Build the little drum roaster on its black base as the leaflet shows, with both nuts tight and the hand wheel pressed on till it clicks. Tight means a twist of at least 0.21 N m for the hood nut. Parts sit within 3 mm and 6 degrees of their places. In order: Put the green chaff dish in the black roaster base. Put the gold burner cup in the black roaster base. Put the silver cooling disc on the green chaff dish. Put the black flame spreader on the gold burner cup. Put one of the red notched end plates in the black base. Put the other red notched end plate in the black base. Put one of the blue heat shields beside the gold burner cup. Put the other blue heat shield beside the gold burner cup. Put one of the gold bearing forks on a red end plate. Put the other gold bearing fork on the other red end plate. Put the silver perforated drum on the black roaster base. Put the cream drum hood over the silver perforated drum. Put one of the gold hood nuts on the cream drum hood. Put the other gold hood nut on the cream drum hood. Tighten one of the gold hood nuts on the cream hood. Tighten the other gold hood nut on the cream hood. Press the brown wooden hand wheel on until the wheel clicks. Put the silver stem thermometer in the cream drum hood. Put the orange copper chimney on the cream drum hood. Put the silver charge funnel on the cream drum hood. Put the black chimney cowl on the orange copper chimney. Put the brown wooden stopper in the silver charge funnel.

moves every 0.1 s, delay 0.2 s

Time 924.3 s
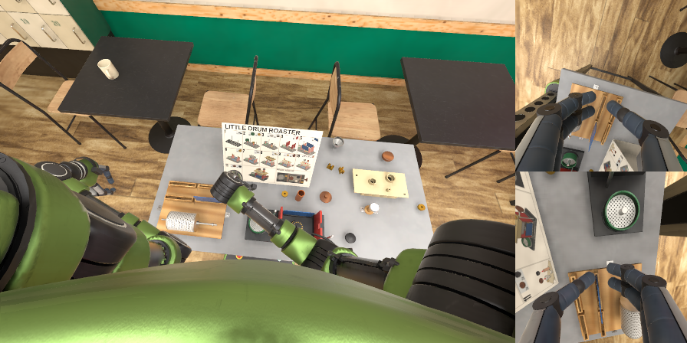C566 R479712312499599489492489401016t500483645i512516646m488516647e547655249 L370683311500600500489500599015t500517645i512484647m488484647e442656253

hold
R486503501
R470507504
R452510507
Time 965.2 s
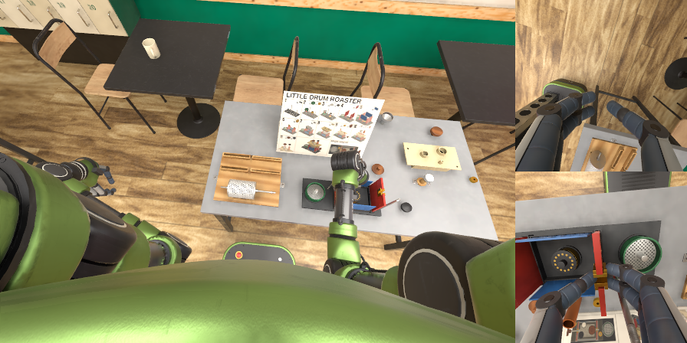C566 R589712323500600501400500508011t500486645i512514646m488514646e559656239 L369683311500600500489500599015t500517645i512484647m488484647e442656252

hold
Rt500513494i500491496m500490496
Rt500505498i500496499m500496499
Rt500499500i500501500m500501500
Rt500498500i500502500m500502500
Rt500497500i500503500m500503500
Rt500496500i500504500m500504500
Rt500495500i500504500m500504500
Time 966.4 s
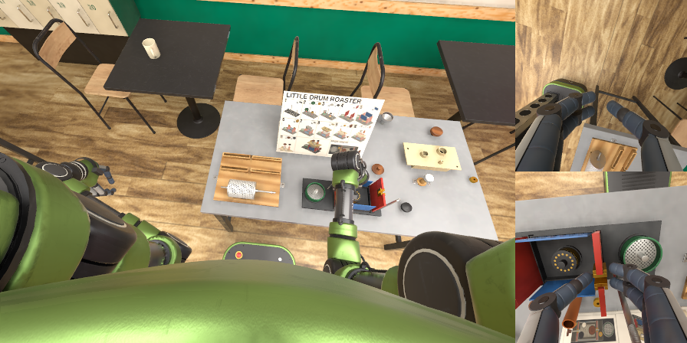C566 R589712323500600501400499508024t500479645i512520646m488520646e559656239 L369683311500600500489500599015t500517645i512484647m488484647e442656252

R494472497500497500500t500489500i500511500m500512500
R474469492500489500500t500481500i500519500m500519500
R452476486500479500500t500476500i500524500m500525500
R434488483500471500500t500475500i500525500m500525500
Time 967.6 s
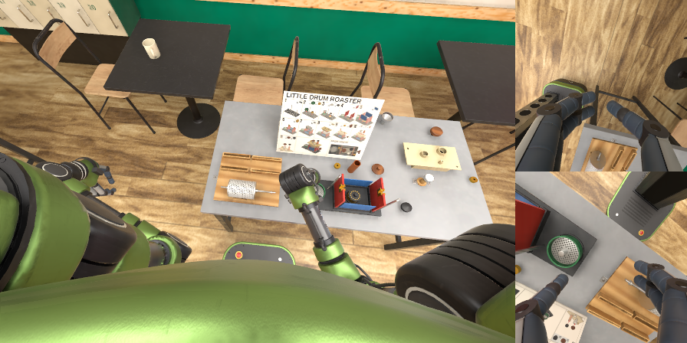C566 R541704316501600500420501440093t500444646i512554646m488554647e564655227 L369683311500600500489500599015t500517645i512484647m488484647e442656253

R420504511500466502500
R420503515500465501500
R421504518500465501500
R425507520500467501500
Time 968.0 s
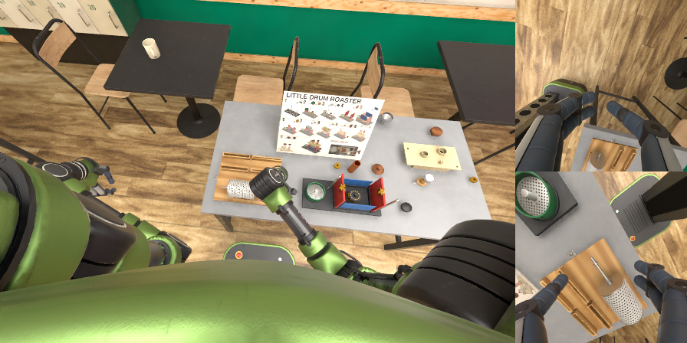C566 R514705318501600500449501414093t500444646i512554646m488554647e562656236 L370683312500600500489500599015t500517645i512484647m488484647e442656253

R432512521500470501500
R451518516500478501500
R471521510500487501500
R488517504
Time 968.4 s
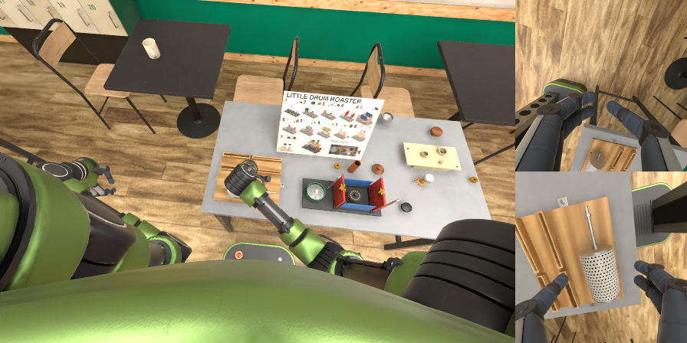C566 R490708324501600500483500401093t500444646i512554646m488554647e551656247 L370683311500600500489500599015t500517645i512484647m488484647e442656252

hold
hold
R501501499
hold
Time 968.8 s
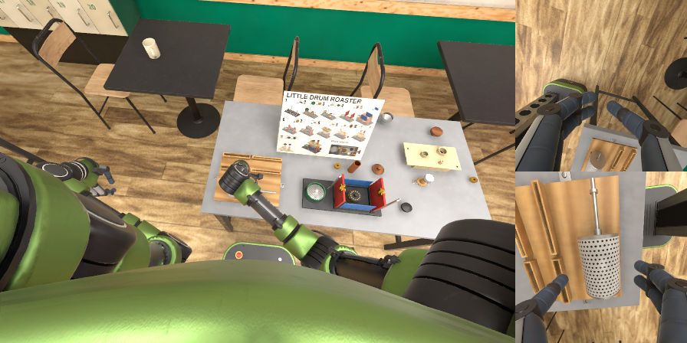C566 R485713326500600500491500400093t500444646i512554646m488554647e547655250 L370683311500600500489500599015t500517645i512484647m488484647e442656252

hold
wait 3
R501507499
R501515500
R500524500
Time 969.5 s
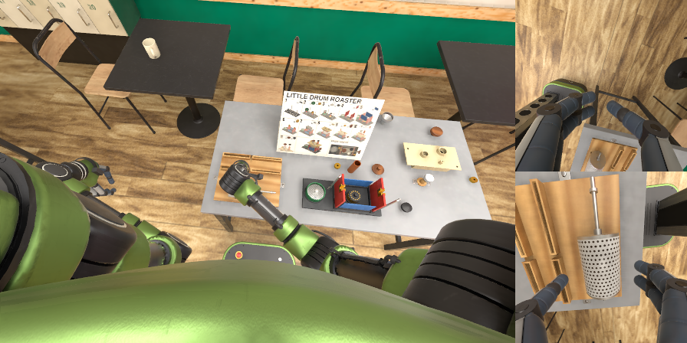C566 R485713326500600500491500400093t500444646i512554646m488554647e547655250 L370683311500600500489500599015t500517645i512484647m488484647e442656252

R500529500
R501531499
R501529499
R501523499
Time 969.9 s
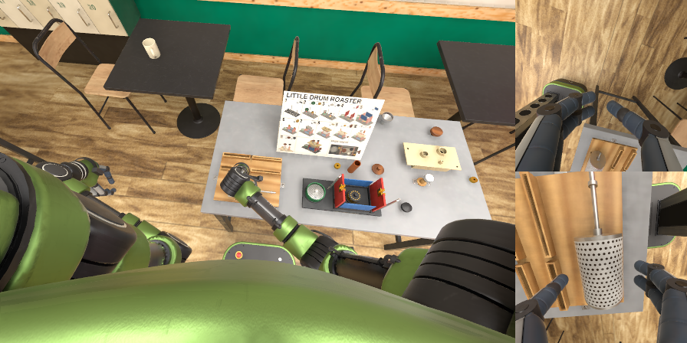C566 R485721326500600500490500400093t500444646i512554646m488554647e547655251 L370683311500600500489500599015t500517645i512484647m488484647e442656252

R501516499
R501509499
hold
hold
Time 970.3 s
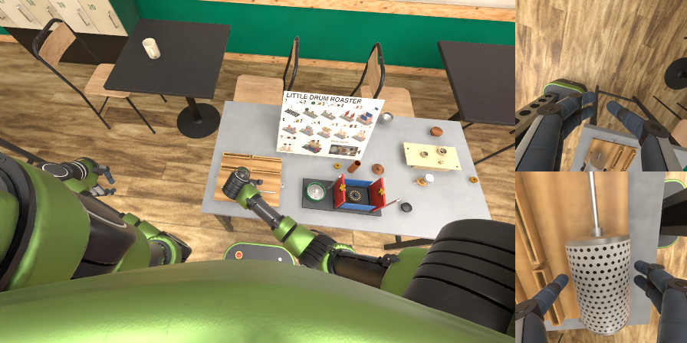C566 R485728326500600500490500400093t500444646i512554646m488554647e546654252 L370683311500600500489500599015t500517645i512484647m488484647e442656252

hold
hold
Rt500505500i500495500m500495500
hold
Ri500495500m500495500
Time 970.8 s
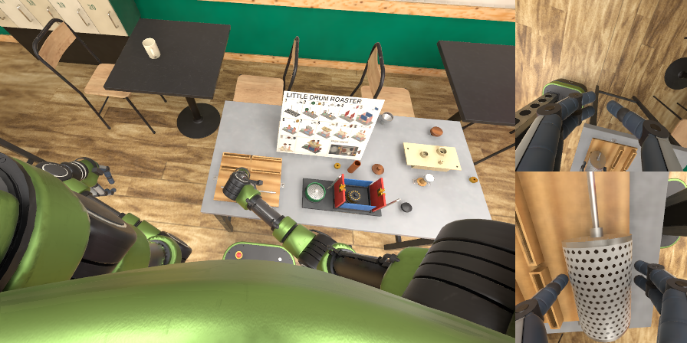C566 R485730326500600500491500400093t500444646i512554646m488554647e546654252 L370683311500600500489500599015t500517645i512484647m488484647e442656252

Rt500505500i500495500m500495500
Rt500505500i500495500m500495500
Rt500505500i500495500m500495500
Rt500505500i500495500m500495500
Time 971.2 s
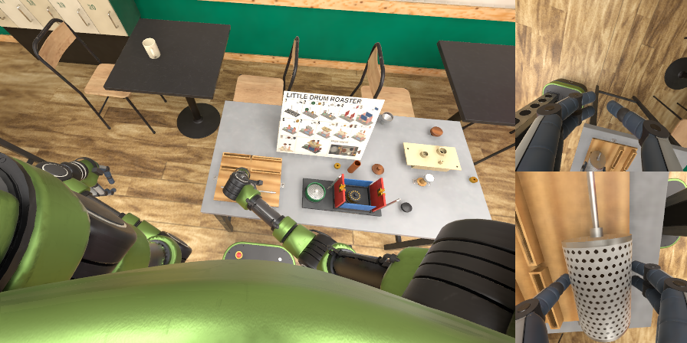C566 R485730326500600500491500400080t500450646i512548646m488548647e546654252 L370683311500600500489500599015t500517645i512484647m488484647e442656252

Ri500496500m500496500
Rt500515499i500489500m500489500
Rt500525496i500481498m500482498
R501493499t500527496i500479498m500479498
R500480499t500528495i500477497m500477497
R495465501
R487453504
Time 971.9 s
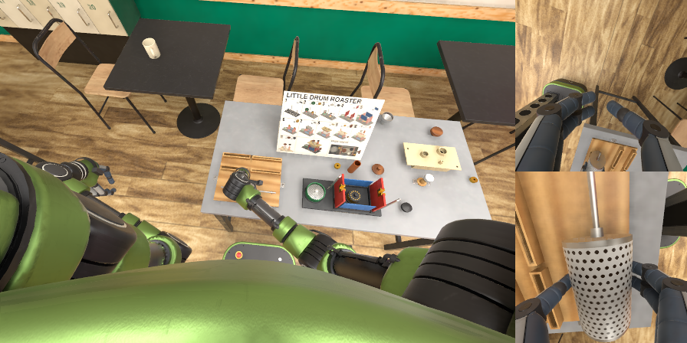C566 R485729326500600500490500400073t500455645i512545646m488545647e546654251 L370683311500600500489500599015t500517645i512484647m488484647e442656252

R476446507
R468446509
R462448511
R460450512
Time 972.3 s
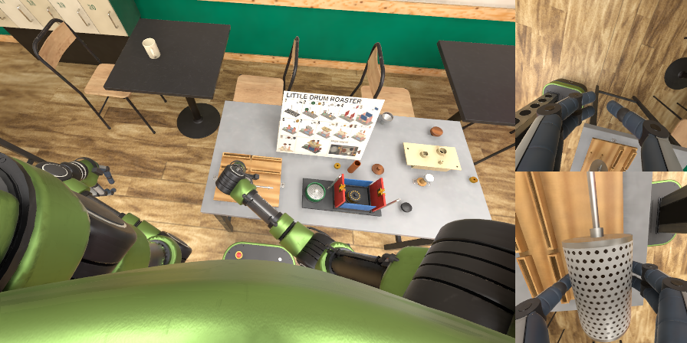C566 R480714328500600500490500400073t500455645i512545646m488545647e544654252 L370683311500600500489500599015t500517645i512484647m488484647e442656252

R459450512
R459451512
R459451511
R460452511
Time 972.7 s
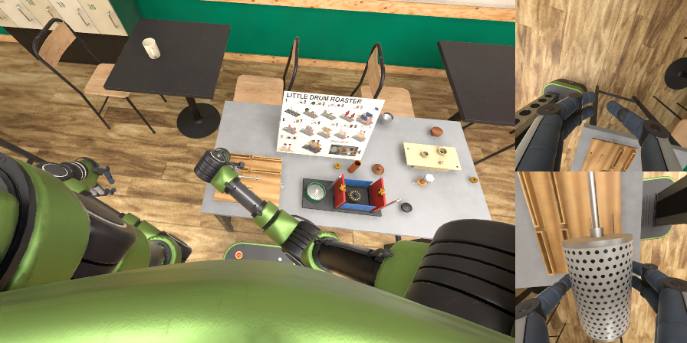C566 R467698332500600500491500400073t500455645i512545646m488545647e534651259 L370683311500600500489500599015t500517645i512484647m488484647e442656252

R465457509
R473466507
R483477505
R491487502
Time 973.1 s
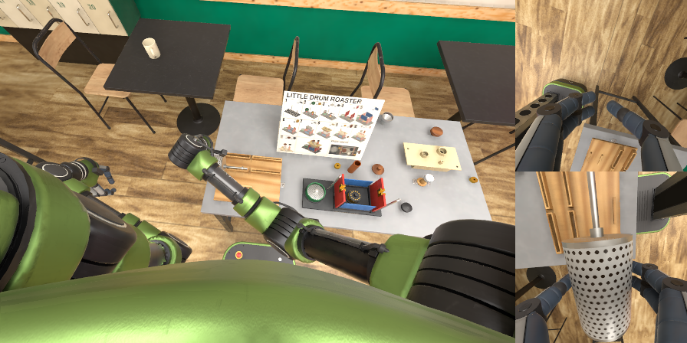C566 R454684335500600500491500400073t500455645i512545646m488545647e522644266 L370683311500600500489500599015t500517645i512484647m488484647e442656252

R497493500
hold
hold
hold
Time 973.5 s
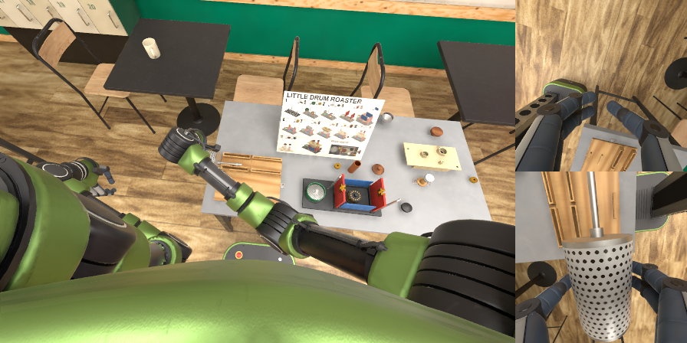C566 R451680336500600500491500400073t500455645i512545646m488545647e518641269 L370683311500600500489500599015t500517645i512484647m488484647e443656252

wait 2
B500499500
B500494500
B500487500
B500480500
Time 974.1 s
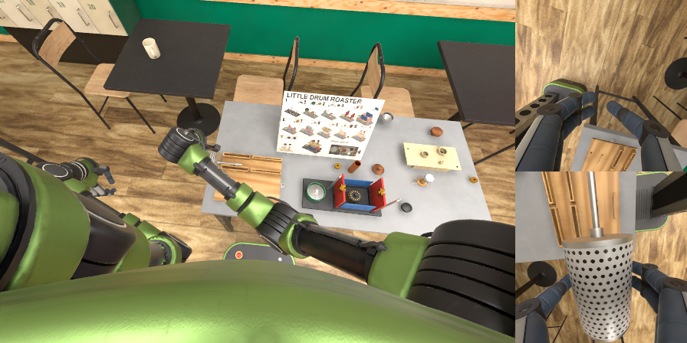C566 R451680336500600500491500400073t500455645i512545646m488545647e518641269 L370683311500600500489500599015t500517645i512484647m488484647e443656252

B499473500
B499466499
B499460499
B499455500
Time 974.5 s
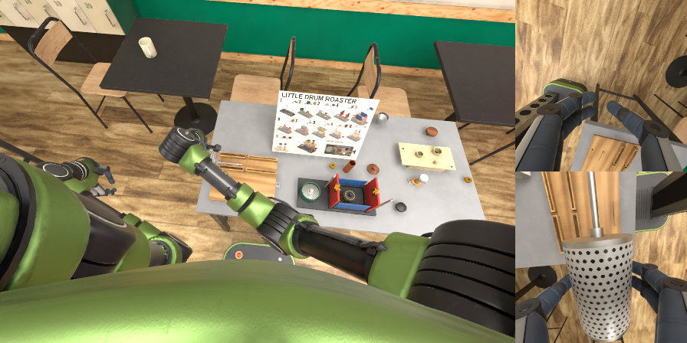C566 R452680336500600500491500400073t500455645i512545646m488545647e520641269 L371683311500600500489500599015t500517645i512484647m488484647e444656252

B499450500
B500446499
B499441499
B499437499
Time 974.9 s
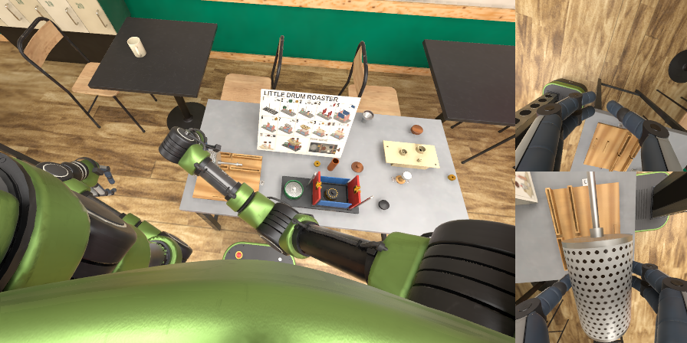C566 R451680336500600500490500400073t500455645i512545646m488545647e519641269 L371683311500600500489500599015t500517645i512484647m488484647e443656252

B499434499
B499432499
B499430499
B499429499
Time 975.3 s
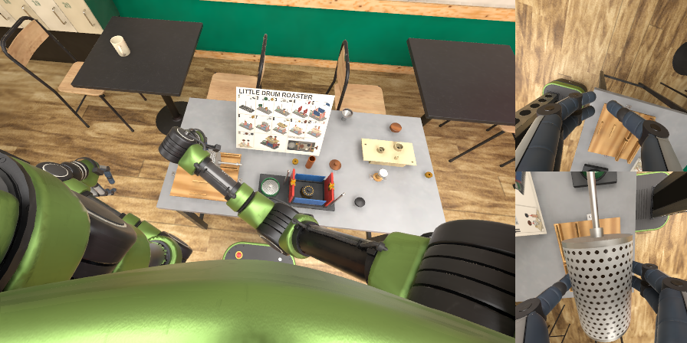C566 R451680336500600500491500400073t500455645i512545646m488545647e519641269 L370683311500600500489500599015t500517645i512484647m488484647e443656252

B499428500
B499428500
B498429499
B498431499
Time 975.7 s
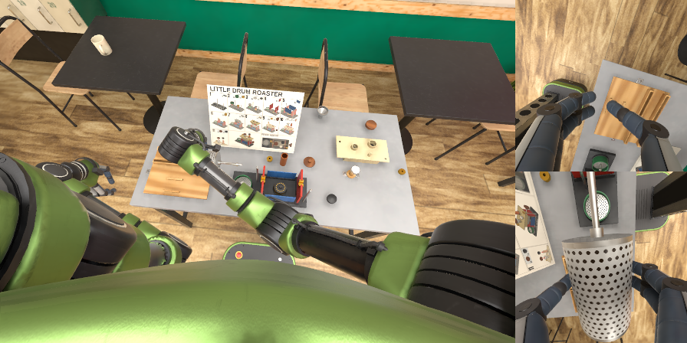C566 R451680336500600500491500400073t500455645i512545646m488545647e518641269 L370683311500600500489500599015t500517645i512484647m488484647e443656252

B499433499
B499436499
B499440499
B499444499
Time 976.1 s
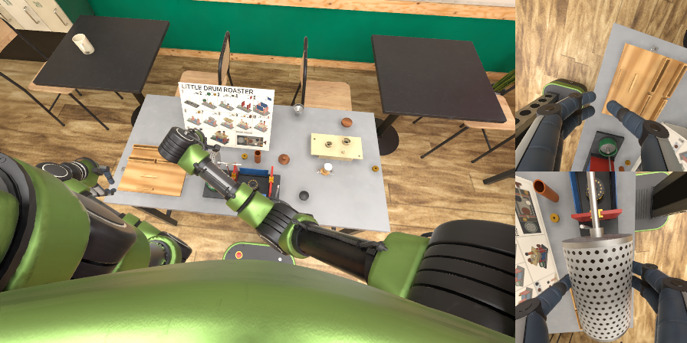C566 R450680336500600500491500400073t500455645i512545646m488545647e517641269 L370683311500600500489500599015t500517645i512484647m488484647e442656252

B499448499
B499453500
B500459500
B500465500
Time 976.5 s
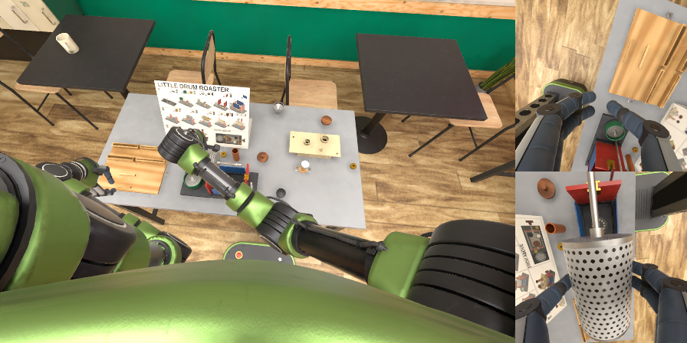C566 R450680336500600500491500400073t500455645i512545646m488545647e517641269 L369683311500600500489500599015t500517645i512484647m488484647e442656252

B499471499
B499477499
B500484500
B500491500
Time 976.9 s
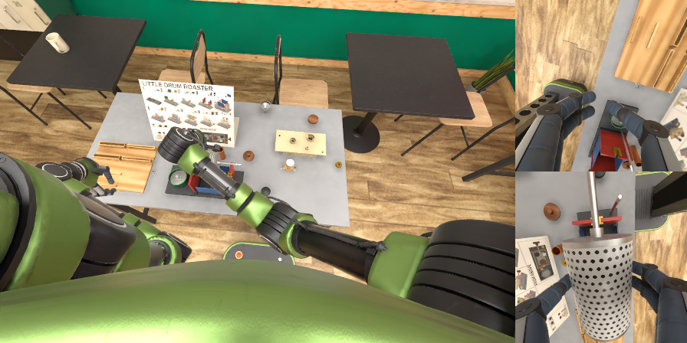C566 R450680336500600500491500400073t500455645i512545646m488545647e517641269 L369683311500600500489500599015t500517645i512484647m488484647e441656252

hold
hold
hold
hold
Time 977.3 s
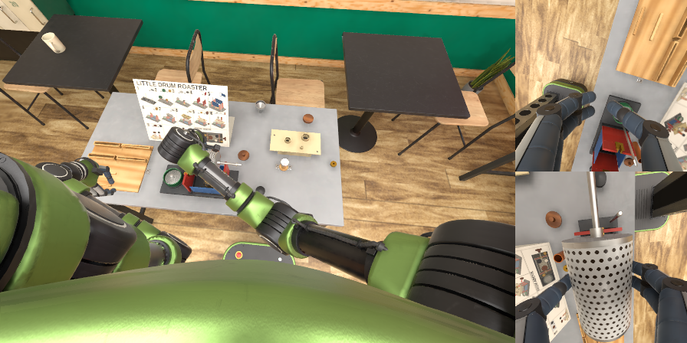C566 R450680336500600500491500400073t500455645i512545646m488545647e517641269 L369683311500600500489500599015t500517645i512484647m488484647e441656252

hold
hold
hold
hold
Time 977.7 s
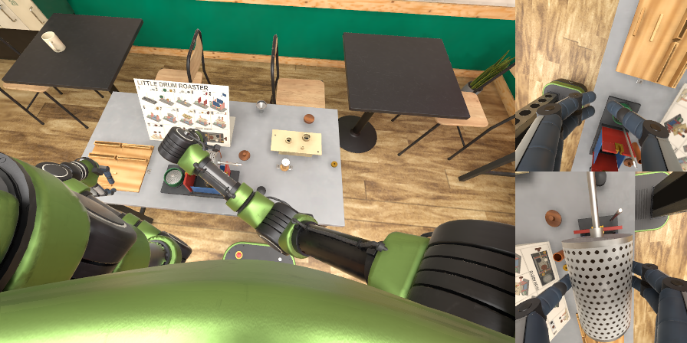C566 R451680336500600500491500400073t500455645i512545646m488545647e518641269 L370683311500600500489500599015t500517645i512484647m488484647e443656252

hold
R497508499
R495518500500499500500
R493533501
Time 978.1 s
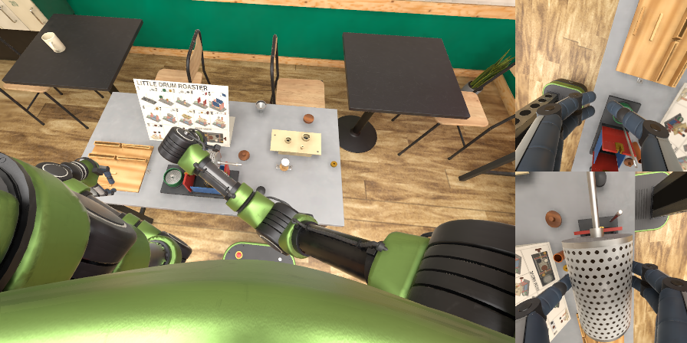C566 R451680336500600500491500400073t500455645i512545646m488545647e518641269 L370683311500600500489500599015t500517645i512484647m488484647e442656252

R492542501
R494547501
R496546500
R499537499
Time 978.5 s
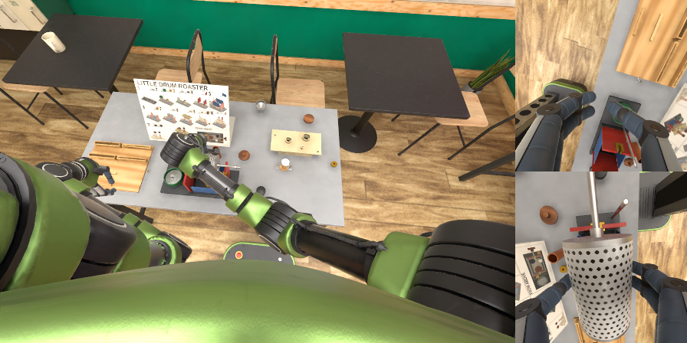C566 R448689337501600500491500400073t500455645i512545646m488545647e517641269 L370683311500600500489500599015t500517645i512484647m488484647e442656252

R500526498
R501514498
hold
R501501499
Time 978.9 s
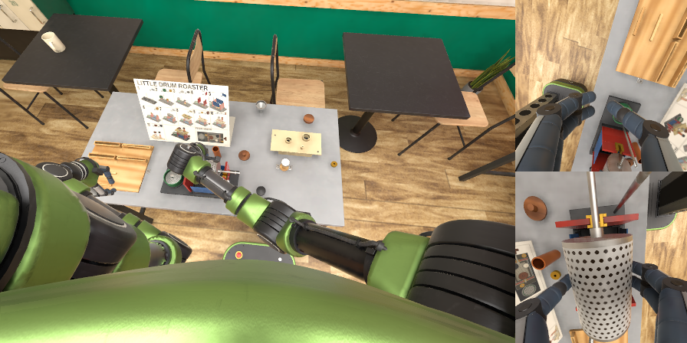C566 R447703337501600500491500400073t500455645i512545646m488545647e516640270 L370683311500600500489500599015t500517645i512484647m488484647e443656252

hold
hold
hold
hold
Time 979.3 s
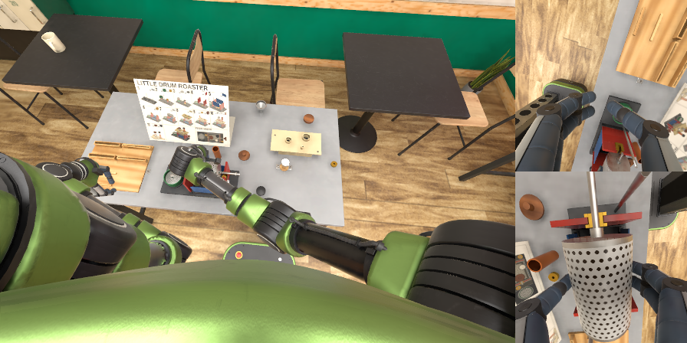C566 R447705337500600500491500400073t500455645i512545646m488545647e516640270 L370683311500600500489500599015t500517645i512484647m488484647e442656252

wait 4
R501497499
hold
hold
hold
R502498498
R502499498
R502501498500499501500
R501502499
